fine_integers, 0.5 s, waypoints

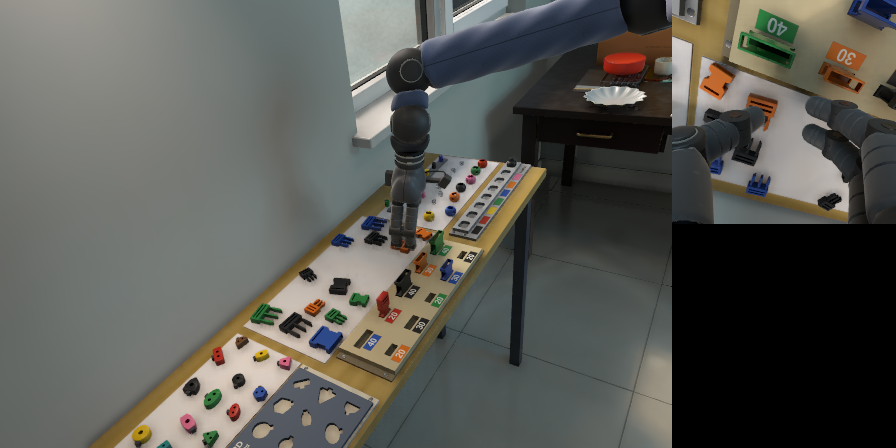R 758 -422 66, 10 1 -99, -26 97 -2, 38, tips 0 -31 176, 15 30 178, -15 30 178. Base. Camera 304 387 691, 53 -66 -53, -83 -54 -16
75775,-42237,6568,-3924,30140,-50,3819,0,-3056,17641,1517,3004,17775,-1517,3023,17790,0,0,0

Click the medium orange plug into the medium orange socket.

77325,-44952,4204,-4340,31268,21,3978,0,-3145,17689,1517,3065,17795,-1517,3019,17809,2,-5,-5
